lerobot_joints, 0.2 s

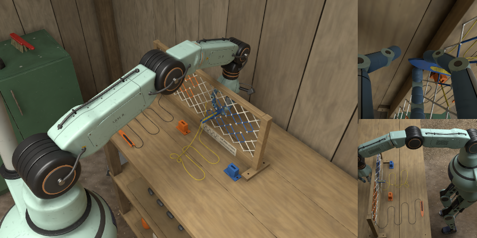R joints -7 66 38 1 79 -170, 651 90 917, -14 1 -99, -99 6 14, 34, tips 0 -36 147, 17 10 148, -17 10 148. Torso joints 308. Base. Camera -51 -576 1742, 44 59 -68, 80 -60 -1
{"j1.pos": -7.1, "j2.pos": 65.7, "j3.pos": 37.7, "j4.pos": 1.0, "j5.pos": 79.2, "j6.pos": -170.0, "grip.pos": 24, "thumb_x.pos": 0.0, "thumb_y.pos": -36.0, "thumb_z.pos": 146.6, "index_x.pos": 16.5, "index_y.pos": 9.5, "index_z.pos": 147.9, "middle_x.pos": -16.8, "middle_y.pos": 9.6, "middle_z.pos": 147.6, "t1.pos": 307.9, "forward.pos": 0.0, "left.pos": 0.0, "turn_left.pos": 0.0}

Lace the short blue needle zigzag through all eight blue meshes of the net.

{"j1.pos": -7.1, "j2.pos": 65.7, "j3.pos": 37.7, "j4.pos": 1.1, "j5.pos": 79.3, "j6.pos": -170.0, "grip.pos": 12, "thumb_x.pos": 0.0, "thumb_y.pos": -36.0, "thumb_z.pos": 146.7, "index_x.pos": 10.6, "index_y.pos": 6.0, "index_z.pos": 146.4, "middle_x.pos": -11.3, "middle_y.pos": 6.7, "middle_z.pos": 146.7, "t1.pos": 307.9, "forward.pos": 0.0, "left.pos": 0.1, "turn_left.pos": 0.0}
